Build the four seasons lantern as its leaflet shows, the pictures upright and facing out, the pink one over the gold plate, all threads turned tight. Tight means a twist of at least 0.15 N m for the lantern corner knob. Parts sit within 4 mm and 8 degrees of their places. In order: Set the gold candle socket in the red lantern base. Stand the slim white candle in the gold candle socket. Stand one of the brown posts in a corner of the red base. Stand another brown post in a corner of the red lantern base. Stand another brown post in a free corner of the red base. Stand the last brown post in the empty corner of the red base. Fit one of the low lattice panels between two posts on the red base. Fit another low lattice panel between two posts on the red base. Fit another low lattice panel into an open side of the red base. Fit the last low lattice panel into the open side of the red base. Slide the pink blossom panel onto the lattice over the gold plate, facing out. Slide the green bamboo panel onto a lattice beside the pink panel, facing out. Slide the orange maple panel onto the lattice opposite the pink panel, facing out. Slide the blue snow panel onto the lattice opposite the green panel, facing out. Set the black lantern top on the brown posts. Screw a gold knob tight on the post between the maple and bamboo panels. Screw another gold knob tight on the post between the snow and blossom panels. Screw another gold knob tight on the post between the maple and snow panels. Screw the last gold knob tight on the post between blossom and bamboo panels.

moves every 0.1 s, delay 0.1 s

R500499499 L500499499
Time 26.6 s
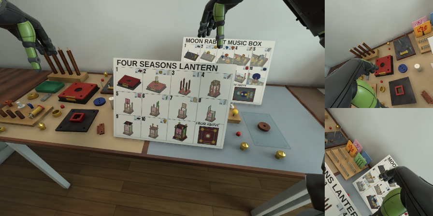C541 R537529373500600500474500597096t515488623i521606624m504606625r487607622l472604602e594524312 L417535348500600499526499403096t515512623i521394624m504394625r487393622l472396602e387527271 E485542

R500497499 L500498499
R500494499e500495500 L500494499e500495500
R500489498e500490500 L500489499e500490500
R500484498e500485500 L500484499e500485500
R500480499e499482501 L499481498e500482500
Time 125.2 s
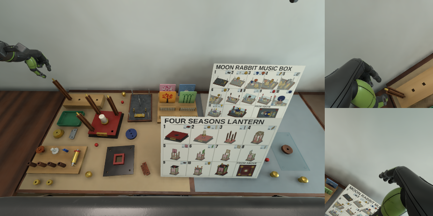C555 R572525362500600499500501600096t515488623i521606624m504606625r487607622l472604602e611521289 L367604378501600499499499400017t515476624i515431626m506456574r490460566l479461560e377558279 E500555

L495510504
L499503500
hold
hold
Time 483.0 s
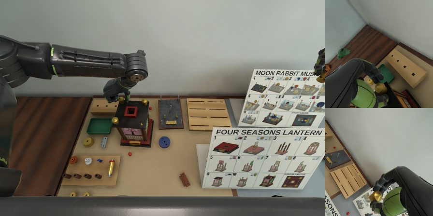C555 R598553318499600500460500591018t515528625i524561625m506561626r490543556l478542551e633545238 L455613346500600500598500480028t515475624i524431625m506432625r490460566l478461560e414541314 E500555

L499498499499501500500t500496500i500504500m500505500e505490501
Lt500496500i500504500m500505500
L499499499500501500500t500501500i500504500m500501500
Rt501509498i499496499 Li500504500m500499499
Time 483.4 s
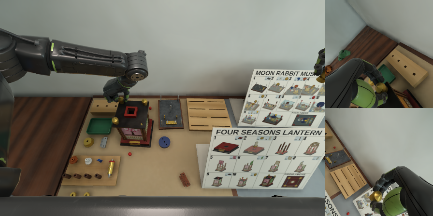C555 R598553318499600500460500591018t515528625i524561625m506561626r490543556l478542551e633544238 L455613346499600499598501479021t515472625i524436625m506436626r490460566l478461560e415538314 E500555

L499499499500502500500i500504500
L499499499500515500500i500505500
L498499499501536500500t500494499i500501500m500503500r500500499l500500499
L498499498501550500500t500491498i499501499m500504499r500500497l501500497
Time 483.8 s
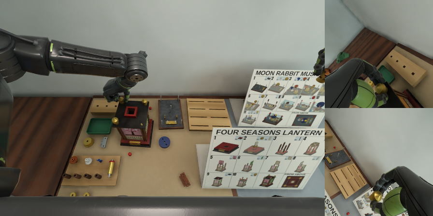C555 R598553318499600500460500591019t515528625i524561625m506561626r490543556l478542551e633544237 L455613346499600499593501463021t515474625i524440626m506435625r490460566l478461560e411537312 E500555

L499499498500554500500i499500499
L498499499500554500500i499502499r500500497l501500497
L498499499500555500500t499492498m500504499r500500497e458495469
L498499499500555500500t498491498i500503499l500500498
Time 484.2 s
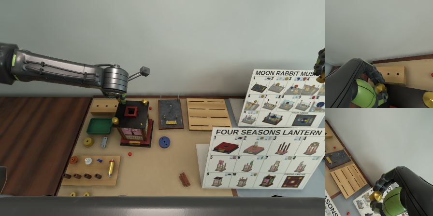C555 R598553318499600500460500591019t515528625i524561625m506561626r490543556l478542551e633545238 L455613346499600500539500408018t517471624i523439625m506437625r490460563l479461556e395535302 E500555

L498499499501554500500t498490498i500504499r500500497l500499498e466496467
L497499499501550499500t498489497m500505498l500499498
L497499500500543499500r500499497l500499498
L498500500500538500500t497489497l500499498e495485490
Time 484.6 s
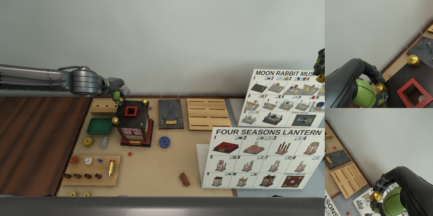C555 R598553319499600500460500591019t515528625i524561625m506561626r490543556l478542551e633545238 L455613346499600500466500406017t517470624i524439625m507437625r490460559l478460554e384532291 E500555

L498499500501532500500t497490497r500499498l500499498
L497499501501526499500
L497499502500522499500e503493501
L497499502500520500500r500499499
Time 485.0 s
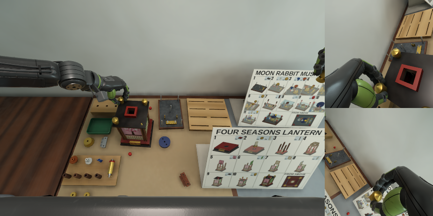C555 R598553319499600500460500591019t515528625i524561625m506561626r490543556l478542551e633544238 L455613345500600500428500430017t517471624i524439625m507437625r490459557l478459552e386526290 E500555

L498499502500520500500e491523498
L498499502500522500500
L497499501500528500500t497489497r499499499
L498499501500533499500
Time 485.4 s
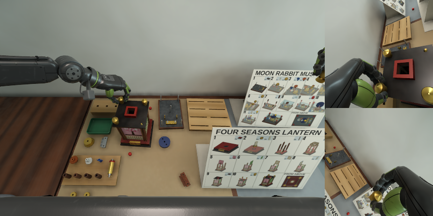C555 R598553319499600500460500591019t515528625i524561625m506561626r490543556l478542551e633544238 L455614346499600500412499452017t517471624i524439625m507437625r490458557l478459551e383534290 E500555

L499499501500536499500
L499499501500544499500
L499499501500551500500e527513529
L500499501500555500500
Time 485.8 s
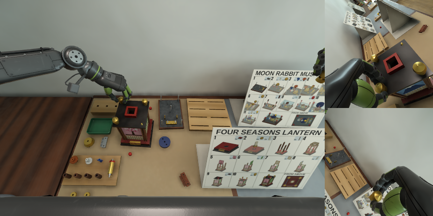C555 R598553319499600500460500591019t515528625i524561625m506561626r490543556l478542551e634545238 L455613346500600500400500505017t517470624i524439625m507437625r489457556l478459551e387544295 E500555

L500499501500555500500e541507534
L500499501500554500500t496490498
L500499500500555500500e544502527
L501499500500555500500
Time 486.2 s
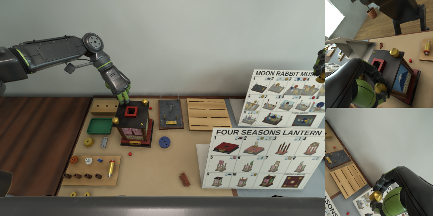C555 R598554319499600500460500591019t515528625i524561625m506561626r490543556l478542551e633544238 L455613346501600500434500575017t516470624i524439625m507436625r489457556l478459551e402547308 E500555

L501499500500555501500e541496519
L501499499500555501500
L500499499499550501500t499494498i499503499m500505498
L500499499499530501500t500498500i500501500m500502500
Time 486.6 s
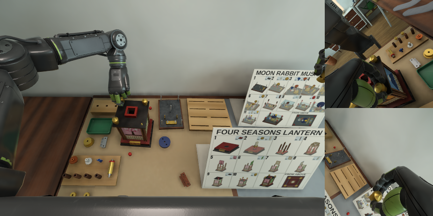C555 R598553318499600500460500591019t515528625i524561625m506561626r490543556l478542551e633544238 L455613346501600500518500598017t515470625i524439625m507436625r489457556l478459551e419545316 E500555

Lt500501500i500498500m500499500
Lt500503500i500496500m500496500
Lt500505500i500493500m500495500r500500501
L499499498500499500500t500508500i500490500m500491500r501502503l501501504
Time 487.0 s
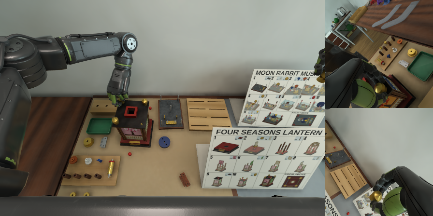C555 R598553318499600500460500591019t515528625i524561625m506561626r490543556l478542551e633544238 L455613346500600499534501594023t515473625i524436625m507433625r489457556l478459551e420545316 E500555

L500499498500494500500t500506500m500495500r500502506l500501503e500499500
L499499499500475499500r500501504l501503504
Re500499499 L498499499500456499500l501502503e481504493
L498500499500446499500r500500502l501501503
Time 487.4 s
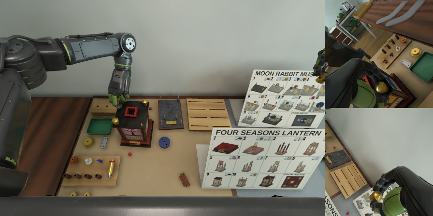C555 R598554318499600500460500592019t515528625i524561625m506561626r490543556l478542551e633545237 L455614346500600499519501598037t515479625i524428625m507427625r490459561l478460555e419546316 E500555

L498498499500445500500e465503485
L498499498500445499500r500500502l500500502
Re500501501 L499499498500446499500t500499500r500500502e459498475
L500498499500446499500r500500502
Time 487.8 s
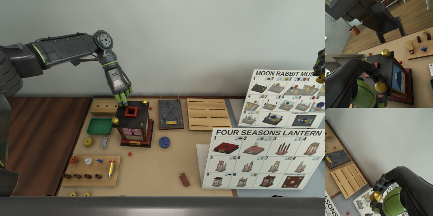C555 R598554318499600500460500591019t515528625i524561625m506561626r490543556l478542551e633544237 L455613346501600500435501576037t515479625i524427625m507427625r490459564l479461558e400547306 E500555

L500498499500451499500r500500502l500499501e465494472
L499499499500469499500
hold
L500499499
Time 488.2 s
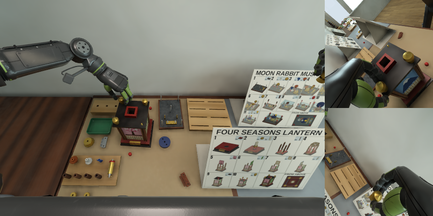C555 R598553318499600500460500591019t515528625i524561625m506561626r490543556l478542551e634544238 L455613346501600500404501529036t515479625i524427625m507427625r490459566l478461559e391545299 E500555

hold
L499499499501495500500
L499499499501475500500
L499499498500458500500e478488476
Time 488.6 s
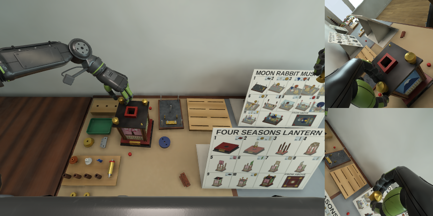C555 R598553318499600500460500591019t515528625i524561625m506561626r490543556l478542551e633544237 L455613346500600500402500522036t515479625i524427625m507427625r490459566l478461560e388544296 E500555

L498499498500457499500
L499499499500463499500
L500499499500467499500e497477492
L500499499500470500500
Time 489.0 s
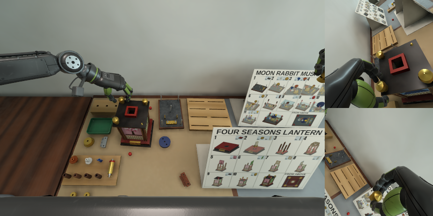C555 R598553318499600500460500591019t515528625i524561625m506561626r490543556l478542551e634544238 L455613346500600501407500463036t515479625i524427625m507427625r490459566l478461560e383536290 E500555

L500498499500473500500e502481498
L500499499500476499500e498497497
L499499499500476499500
L499499499500474500500
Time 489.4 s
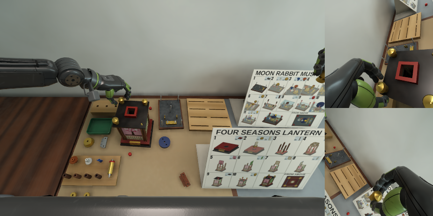C555 R598553319499600500460500591019t515528625i524561625m506561626r490543556l478542551e633544238 L455614346500600501428501431036t515479625i524427625m507427625r490459566l478461560e382533288 E500555

L500499499500468500500
L499500500500464500500
L499499501501460499500
L500498500501454499500e521507524
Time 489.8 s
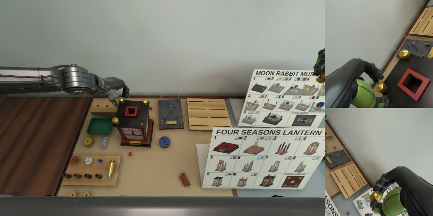C555 R598553319499600500460500591019t515528625i524561625m506561626r490543556l478542551e634544238 L455614346499600501468500405036t515479625i524427625m507427625r490459566l478461560e384538291 E500555

L500498500500448500500
L500499500500446500500e538504536
L500500499500445500500
L500499499500445500500e543507531
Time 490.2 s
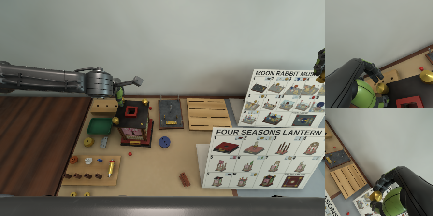C555 R598554319499600500460500591019t515528625i524561625m506561626r490543556l478542551e633544238 L455613346500600501542501409036t515479625i524427625m507427625r490459566l478461560e398540305 E500555

L499500498499445500500t500497499i500501500m499502499
L499500498499446500500t500492499i499503500m499504499r500500499l501500499e539505521
L499500498499453500500t500498500i500501500m500501500r500501500l501500500e535493516
L499498499500474500500t500495499i500502500m500502500r500500499l501500499
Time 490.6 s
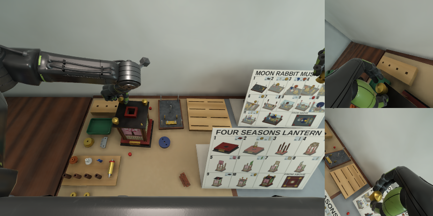C555 R598553318499600500460500591019t515528625i524561625m506561626r490543556l478542551e633545238 L455613346499600500594501466030t515474624i524429625m506430625r490459566l479461559e413541313 E500555

L499498499500492500500t500503500i500501500m500500501r500500501l500500501
hold
hold
Li500499500
